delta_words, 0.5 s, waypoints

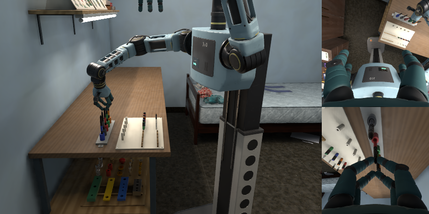R -291 473 1288, 4 93 37, -99 -1 14, 3, tips 19 -9 131, 19 10 131, -19 6 130, -19 -6 130. L -39 -6 1006, 0 100 0, -32 0 95, 112, tips 19 66 131, 19 -66 131, -19 -66 131, -19 66 131. Base. Camera 614, 0 35 94, 100 0 0

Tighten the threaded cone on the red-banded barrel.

R right 14 down 1 near 14 cw 77 close 3t500505498i500493497m500496499r500504499 L right 0 tipaway 0
